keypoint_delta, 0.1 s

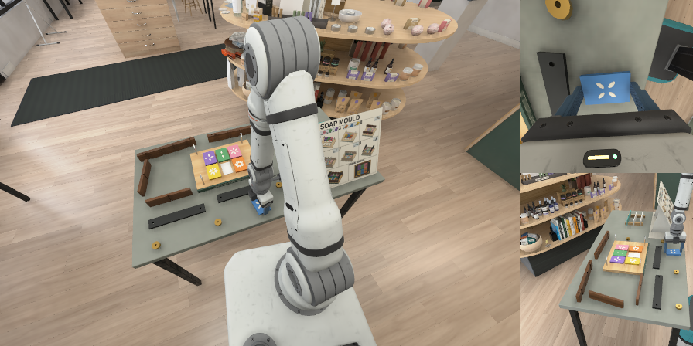R 3 723 382, 0 100 0, 47 0 -88, 80. Base. Camera 1563, 0 80 60, 100 0 0

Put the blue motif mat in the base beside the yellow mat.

R500472499505500491495500509 B500500500
